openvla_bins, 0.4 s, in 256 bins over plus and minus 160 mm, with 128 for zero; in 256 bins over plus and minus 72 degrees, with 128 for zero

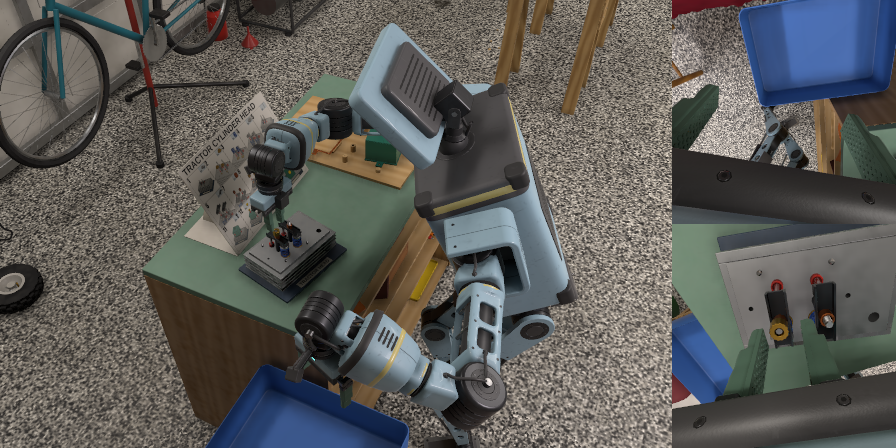R -160 -5 1746, 4 71 70, 58 -59 56, 31. L -21 310 1311, 4 71 70, -66 -51 55, 110. Base. Camera 1399, -4 -71 -70

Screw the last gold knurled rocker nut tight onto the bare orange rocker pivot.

133 84 167 128 118 118 71 128 128 128 128 128 128 255 128 128 128
